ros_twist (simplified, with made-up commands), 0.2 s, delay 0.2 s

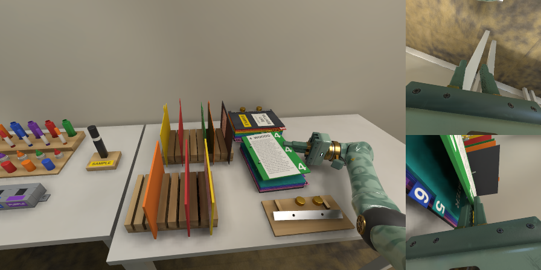R 577 -412 924, 48 87 -7, 0 8 100, 5. L 294 149 662, 19 -22 -96, 8 97 -21, 28. Base. Head -12 37. Camera 171 -19 1337, 78 -17 -61, -21 -98 0

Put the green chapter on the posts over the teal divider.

right_twist: {linear: {x: -0.003, y: -0.002, z: -0.016}, angular: {x: -0.03, y: 0.01, z: 0.00}}
right_gripper: {position: 0.020}
left_twist: {linear: {x: 0.000, y: 0.000, z: 0.000}, angular: {x: 0.00, y: 0.00, z: 0.00}}
left_gripper: {position: 0.029}
cmd_vel: {linear: {x: 0.000, y: 0.000}, angular: {z: 0.00}}
head: {pan: 0.00, tilt: 0.00}
